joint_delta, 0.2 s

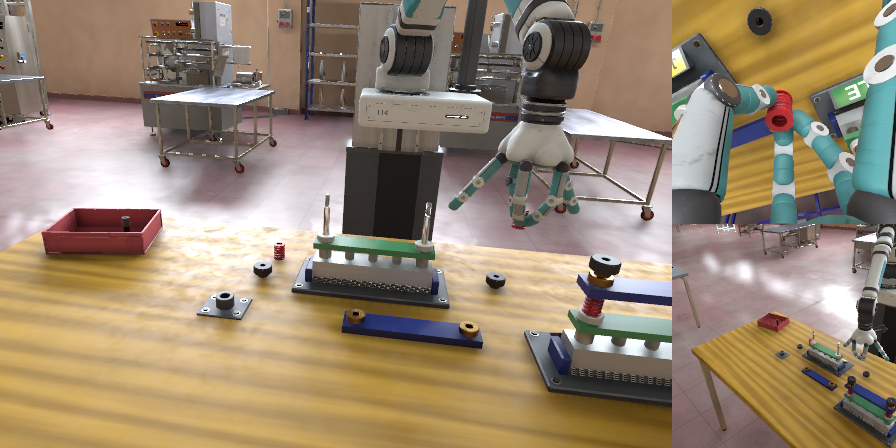R joints -17 39 90 0 50 10, 628 174 166, 0 0 -100, 99 11 0, 15, tips 0 -23 146, 100 -32 140, 7 9 146, -7 9 146, -102 -33 139. Torso joints 732. Camera 1343 -81 411, -93 -6 -37, -8 100 4

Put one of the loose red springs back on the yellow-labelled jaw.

R540452535500516490486t500510495i500500500m495493495r505493495l503501502
